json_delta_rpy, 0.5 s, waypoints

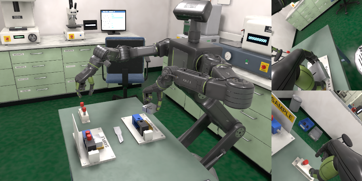R 621 4 142, 0 0 -100, 97 25 0, 21, tips 15 21 124, 15 72 125, 6 43 75, -10 40 66, -22 39 60. L 314 147 99, 7 4 -100, -36 93 1, 52, tips 15 -13 124, 24 -80 125, 7 -79 126, -10 -43 56, -22 -42 51. Base. Camera 729 1055 611, -31 -86 -40, -94 33 2

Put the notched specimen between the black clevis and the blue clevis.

{"right": {"position": {"x": 14.1, "y": 9.9, "z": -34.0}, "rotation": {"roll": 0.1, "pitch": 0.2, "yaw": 2.9}, "thumb": {"thumb_x": 0.2, "thumb_y": -0.2, "thumb_z": -0.6}, "index": {"index_x": 0.1, "index_y": 0.8, "index_z": 0.6}, "middle": {"middle_x": 0.1, "middle_y": 0.6, "middle_z": 0.2}, "ring": {"ring_x": -0.1, "ring_y": 0.8, "ring_z": -0.4}, "little": {"little_x": 0.4, "little_y": -0.4, "little_z": -0.2}}, "left": {"position": {"x": 7.7, "y": 46.1, "z": -44.0}, "rotation": {"roll": 0.4, "pitch": -0.5, "yaw": -23.1}, "grip": 0.39, "thumb": {"thumb_x": 2.9, "thumb_y": -36.3, "thumb_z": -9.2}, "index": {"index_x": -1.9, "index_y": 20.1, "index_z": -3.1}, "middle": {"middle_x": -1.0, "middle_y": 18.4, "middle_z": -5.5}, "ring": {"ring_x": -0.1, "ring_y": 0.6, "ring_z": 0.1}, "little": {"little_x": 0.7, "little_y": 0.8, "little_z": 0.9}}, "base": {"forward": 0.0, "left": -0.7, "turn_left": 0.0}}
